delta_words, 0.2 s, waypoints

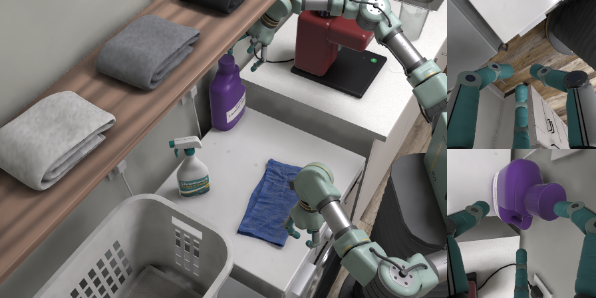R 28 1182 1409, -49 87 -5, -52 -25 82, 91, tips 0 -54 147, 46 27 146, -46 27 147. L 170 1234 737, 0 100 0, 63 0 78, 26, tips 0 21 146, 18 -11 146, -18 -11 147. Camera 2325, -3 76 65, 100 4 0

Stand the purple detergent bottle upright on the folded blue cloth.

R left 25 up 10 tipaway 0 open 1t500500500i500500500m500500500 L right 0 open 1t500501500i501499501m500500500
